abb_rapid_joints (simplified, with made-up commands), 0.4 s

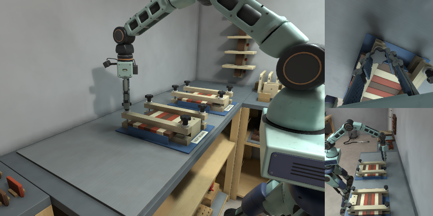R joints 20 49 13 71 -12 60 -35, 636 -132 135, 3 -1 -100, 50 -87 2, 35. Torso joints 365. Base. Camera 147 590 401, 38 -87 -32, -92 -40 0
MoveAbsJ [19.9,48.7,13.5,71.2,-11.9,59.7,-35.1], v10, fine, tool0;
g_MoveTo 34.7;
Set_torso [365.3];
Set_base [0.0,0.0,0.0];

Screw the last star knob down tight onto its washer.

MoveAbsJ [14.7,48.3,4.1,70.7,-3.1,59.4,9.1], v100, fine, tool0;
g_MoveTo 25.5;
Set_base [0.1,-0.1,0.0];
